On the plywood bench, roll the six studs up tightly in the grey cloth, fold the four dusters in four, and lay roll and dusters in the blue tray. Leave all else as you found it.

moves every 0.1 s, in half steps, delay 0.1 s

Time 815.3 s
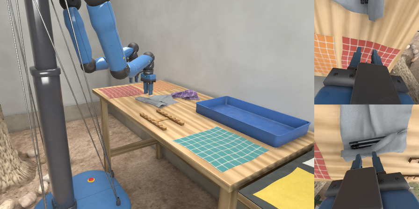C519 R490606610500600500571500429032e457553537 L463595645500600499416499446032e399559604

hold
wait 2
R502502499
R500506500
R501508502
R500510500
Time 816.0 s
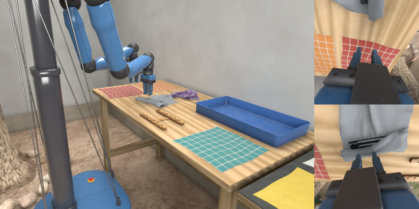C519 R489607610500600500571500429032e457553537 L463595645500600499416499446032e399559604

R500512500
R500512500
R503512501
R502512499
R500510500
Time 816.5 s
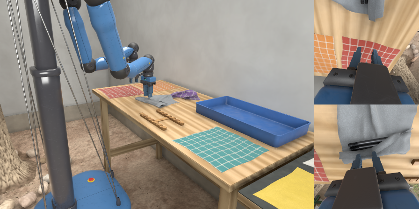C519 R490610610500600500571500429032e457553538 L463595645500600499416499446032e399559604

R500508500
R500506500
R500504500
R500504500
hold
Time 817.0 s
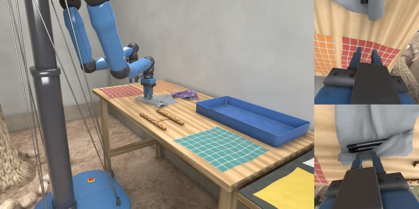C519 R490612610500600500571500429032e457553538 L463595645500600499416499446032e399559604

hold
R498500501
hold
R499500498
hold
R500500500500500500495
hold
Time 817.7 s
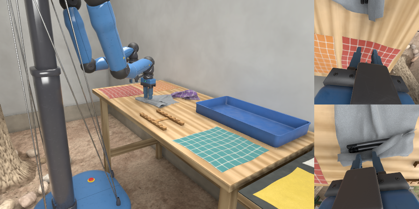C519 R490613610500600500571500429032e457553538 L463595645500600499416499446032e399559604

hold
hold
hold
hold
R500498500500500500495
hold
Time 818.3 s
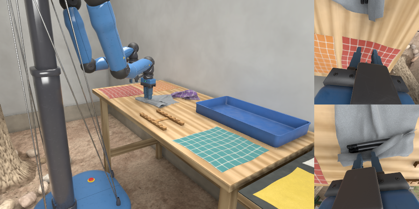C519 R490613610500600500571500429022e457553538 L463595645500600499416499446032e399559604

R500500500500500500495
hold
hold
R499498498500500500495
hold
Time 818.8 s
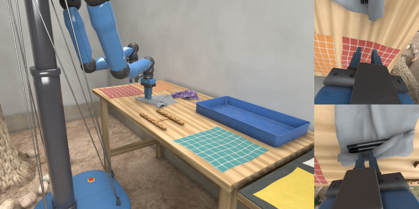C519 R490613610500600500571500429012e457553538 L463595645500600499416499446032e399559604

R500500500
R500500500500500500488
hold
hold
hold
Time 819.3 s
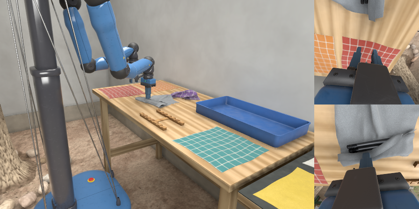C519 R490613610500600500571500429000e457553538 L463595645500600499416499446032e399559604

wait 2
R499496498
R497492497
R496490495
R495488493
R495484493
R495482493
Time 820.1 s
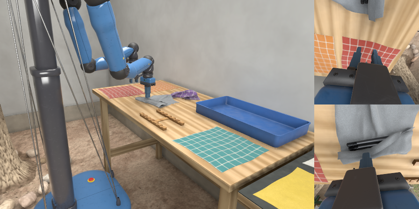C519 R489611609500600500571500429000e456554537 L463595645500600499416499446032e399559604

R493484494
R493486494
R495488493
R498492495
R499496498
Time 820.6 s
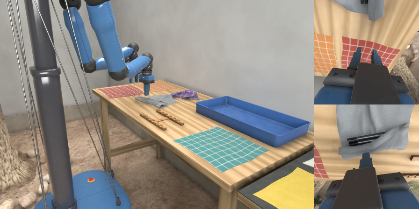C519 R487607608500600500571500429000e455554535 L463595645500600499416499446032e399559604

hold
hold
R501502502500500500510
R504504505500500500518
R505506507
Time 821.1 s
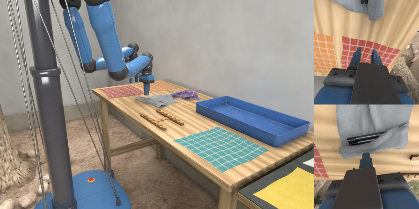C519 R487607608500600500571500429000e455554535 L463595645500600499416499446032e399559604

R508506508500500500528
R508508509
R506508508502500499517
R504510505
R503510503
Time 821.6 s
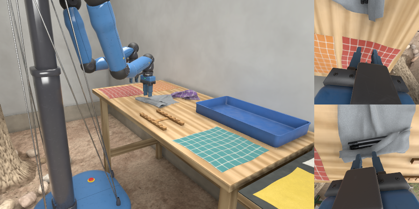C519 R489609610500600500571500429032e456553537 L463595645500600499416499446032e399559604

R502508504
R500510500
R500510500
R500510500
R500508500
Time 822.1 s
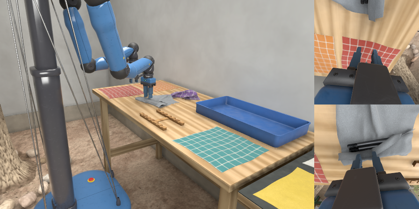C519 R490612610500600500571500429032e457553537 L463595645500600499416499446032e399559604

R499508498
R499506498
R500506500
R500504500
hold
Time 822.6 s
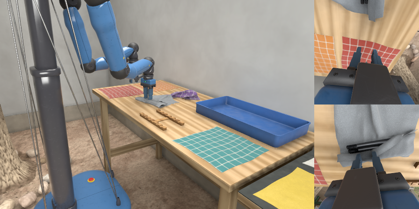C519 R490613610500600500571500429032e457553537 L463595645500600499416500446032e399559604

hold
R500502500500500500492
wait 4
R500502500500500500503
R500502500500500500497
hold
